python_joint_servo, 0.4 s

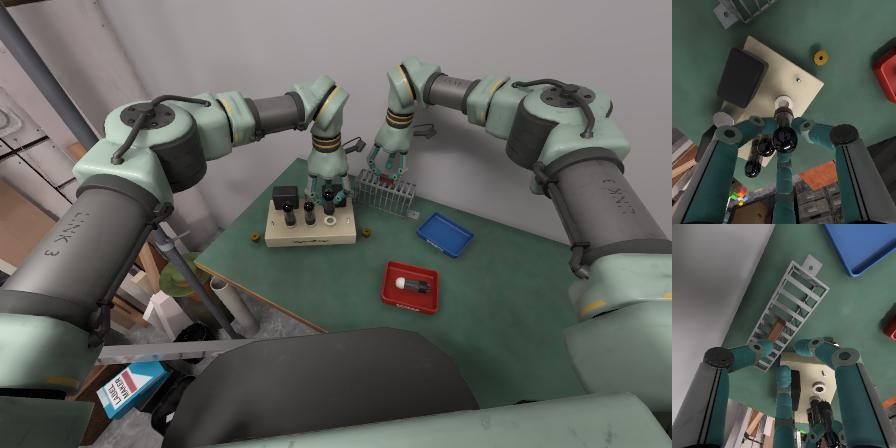R joints 94 23 -104 56 -109 93 34, 653 -206 152, 7 1 -100, -86 50 -6, 30, tips 0 -23 147, 20 11 146, -20 11 146. L joints 93 -1 -101 59 -111 98 -94, 571 -40 147, 0 -2 -100, -55 -84 2, 22, tips 0 18 146, 15 -9 146, -18 -10 146. Torso joints 437. Base. Head -6 50. Camera 95 -3 608, 64 -7 -77, -11 -99 0
right.servo_j([1.647, 0.405, -1.821, 0.983, -1.900, 1.623, 0.602])
right.gripper.move(0.030)
right.move_thumb(0.000, -0.023, 0.147)
right.move_index(0.020, 0.011, 0.146)
right.move_middle(-0.020, 0.011, 0.146)
left.servo_j([1.627, -0.016, -1.765, 1.028, -1.931, 1.707, -1.645])
left.gripper.move(0.022)
left.move_thumb(0.000, 0.018, 0.146)
left.move_index(0.015, -0.009, 0.146)
left.move_middle(-0.018, -0.010, 0.146)
torso.move(0.437)
base.move(0.000, 0.000, 0.000)
head.move(-0.108, 0.874)

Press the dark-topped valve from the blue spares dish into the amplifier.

right.servo_j([1.639, 0.359, -1.851, 0.901, -1.926, 1.627, 0.602])
left.servo_j([1.602, -0.047, -1.788, 0.974, -1.939, 1.698, -1.665])
left.gripper.move(0.007)
left.move_thumb(0.000, 0.000, 0.136)
left.move_index(-0.006, 0.004, 0.132)
left.move_middle(0.004, 0.005, 0.132)
